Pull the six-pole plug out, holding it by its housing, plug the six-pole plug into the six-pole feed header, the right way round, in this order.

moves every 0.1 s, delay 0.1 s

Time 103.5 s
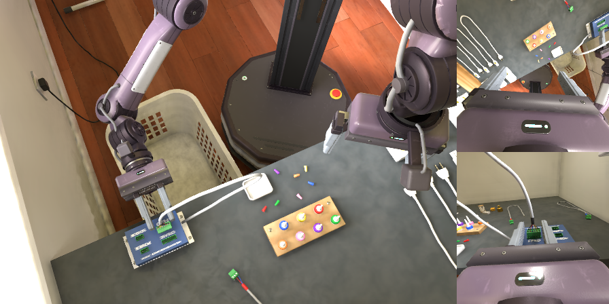C569 R466705287542501409409500458035e476662398 L553637301500600500402500520110e611554349

hold
R501499501
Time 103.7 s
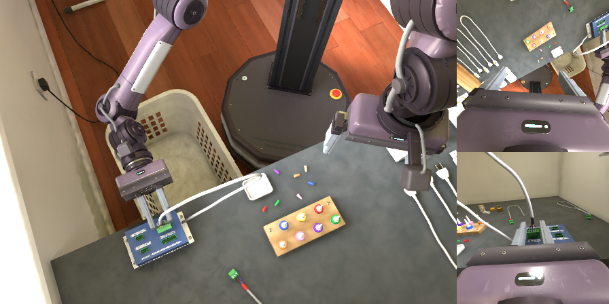C569 R466705287542501409409500458027e476662398 L553637301500600500402500520110e611554349

R501502501
R501505502501500500500
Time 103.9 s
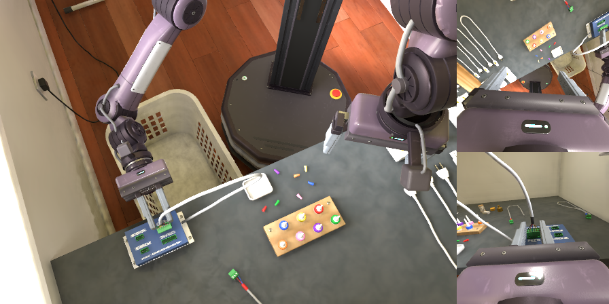C569 R466705287542501409409500458027e475662398 L553637301500600500402500520110e611554349

R501509503502500501500
R502513503503500501500
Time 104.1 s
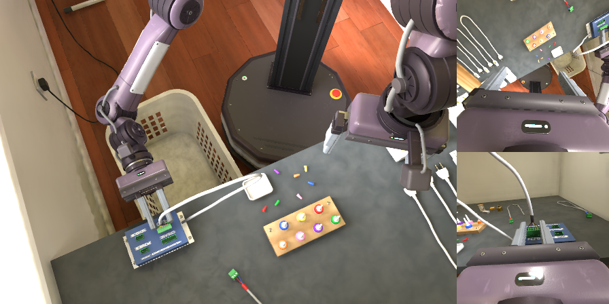C569 R466706287542501409409500458027e473660396 L553637301500600500402500520110e611554349

R503518502504500500500e482485490
R502522504506500500500e483486490
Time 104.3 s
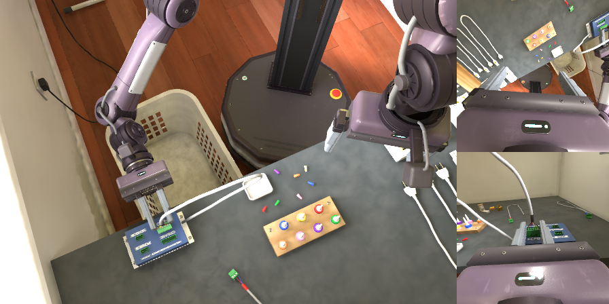C569 R466706287542501409409500458027e469656394 L554636301500600500402500520110e611554348

R501524505e491492494
R501524505e496499500
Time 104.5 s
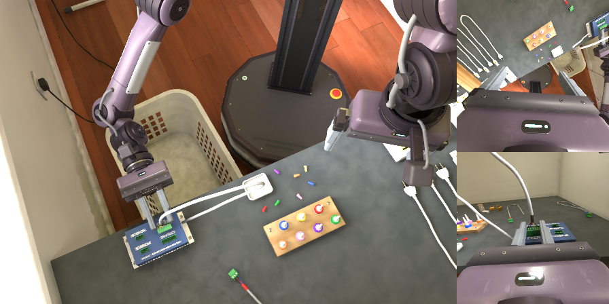C569 R466707287542500409409501458027e467654392 L554637301500600500402500520110e611555348

hold
hold
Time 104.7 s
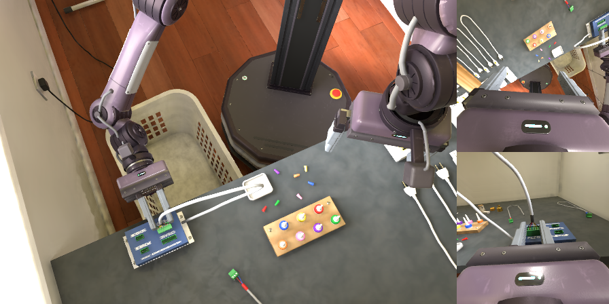C569 R466707287542500409409500458027e467654393 L554637301500600500402500520110e611555348

hold
hold
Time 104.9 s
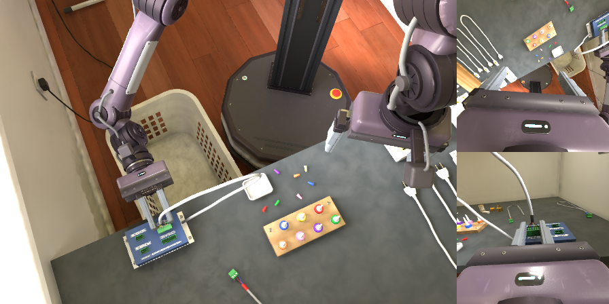C569 R466707287542499409409500458027e467654393 L554637301500600500402500520110e611555348

hold
hold
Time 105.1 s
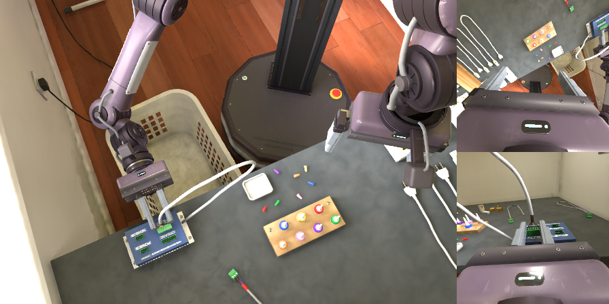C569 R466707287542499409409500458027e467654393 L554637301500600500402500520110e611555348

hold
hold
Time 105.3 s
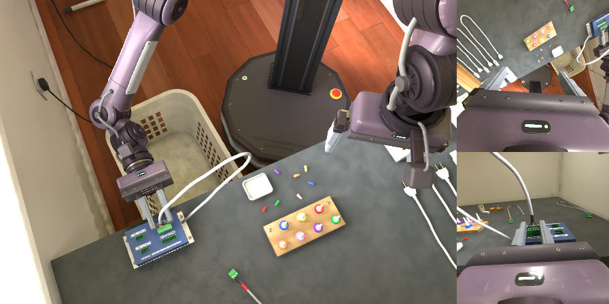C569 R466707287542499409409500458027e467654393 L554637301500600500402500520110e611555348

hold
R503514502506499502500e510512510
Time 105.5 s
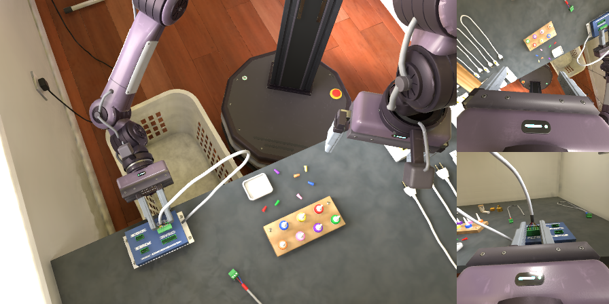C569 R466707287542499409409500458027e467654393 L554637301500600500402500520110e611555348

R502505501504500502505
R502499501502500501500
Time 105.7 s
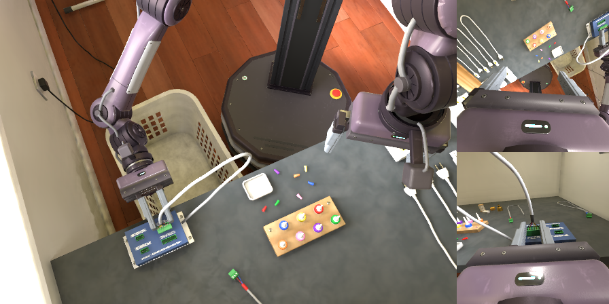C569 R466707287542500409409500458027e468656394 L553637301500600500402500520110e611555348

R501494502502500501513
R499491506
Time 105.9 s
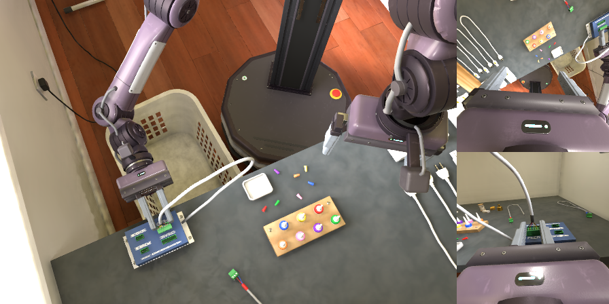C569 R466707287542501409409500458027e472660397 L553637300500600500402500519110e611555348

R496489512502500501523
R494488521504500502500
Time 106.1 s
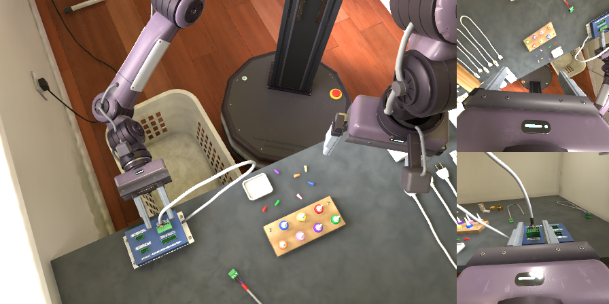C569 R465704289542504409409500458050e476664402 L553637300500600500402500519110e611554349

R490485527506500503529
R487484531507500503500
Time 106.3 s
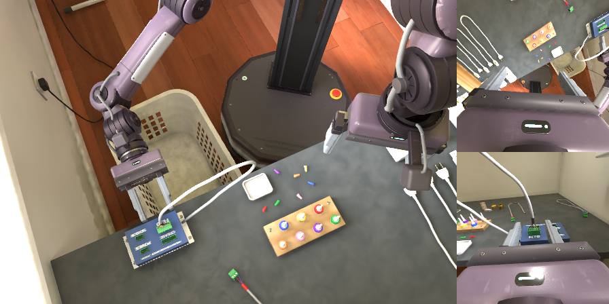C569 R464702294542507410409500458057e478666405 L553637301500600500402500520110e611554349

R486483532506500503540
R489485528505500503531
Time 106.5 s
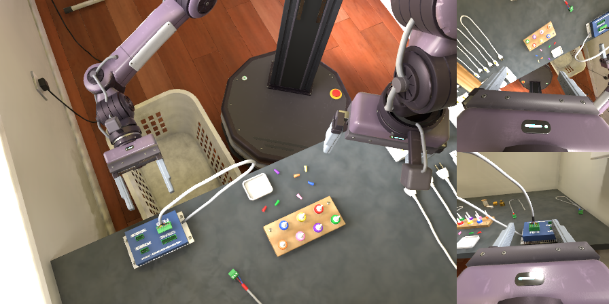C569 R460699301542513410409500458086e481669412 L553637301500600500402500520110e611554349

R491487523504500502500e506502505
R493491516503500501500e509500493
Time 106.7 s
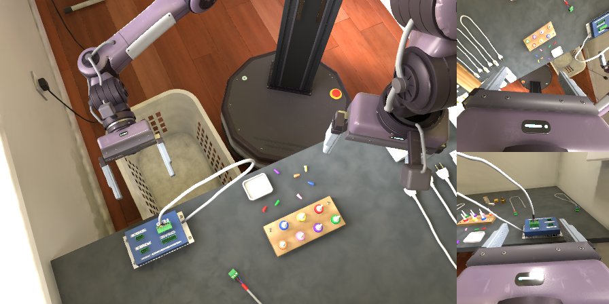C569 R458696306541518411409500458110e483671417 L553637301500600500402500520110e611554349

R497494509502500501500e508499489
R500497504e503499492
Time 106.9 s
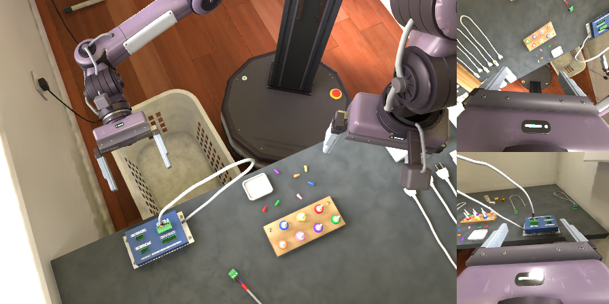C569 R456694310541520411409501459109e485671416 L553637301500600500402500520110e611554349

Re500499496
hold
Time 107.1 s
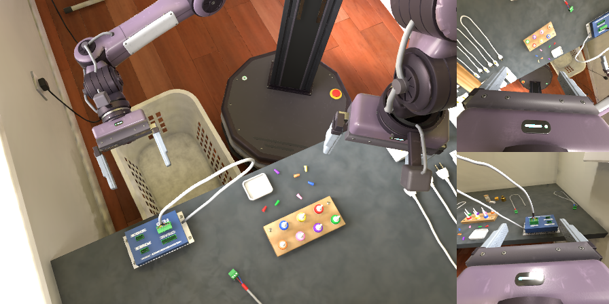C569 R456694310541521411409500459109e486671414 L553637300500600500402500520110e611554349

hold
R501499501
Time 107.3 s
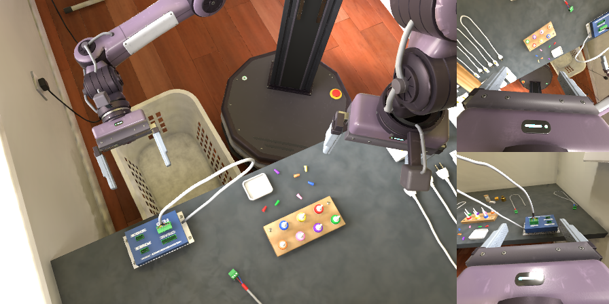C569 R456694310541520411409500458109e486671414 L553637301500600500402500520110e611554349

hold
hold
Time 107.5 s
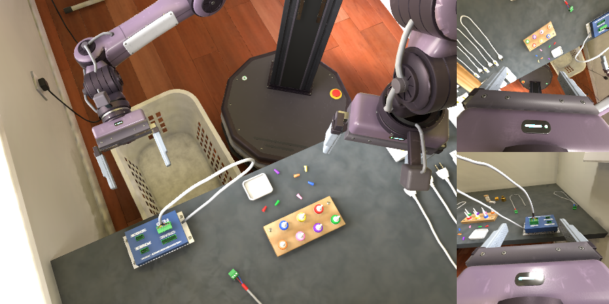C569 R456694310541520411409500458109e486671414 L553637301500600500402500520110e611554349

hold
hold
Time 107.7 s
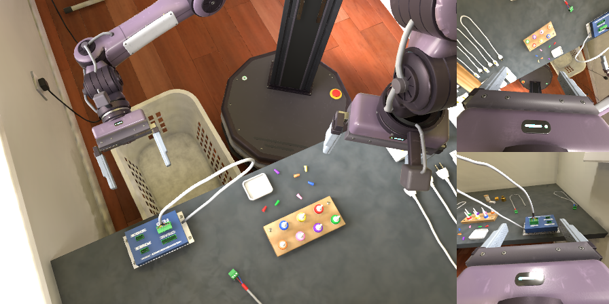C569 R456694310541520411409500458109e486671414 L553637301500600500402500520110e611554349

hold
hold
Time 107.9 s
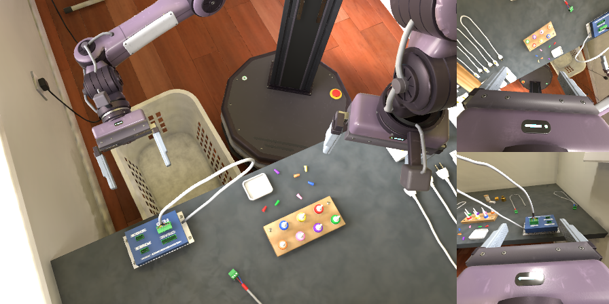C569 R456694310541520411409500458109e486671414 L553637301500600500402500520110e611554349

done
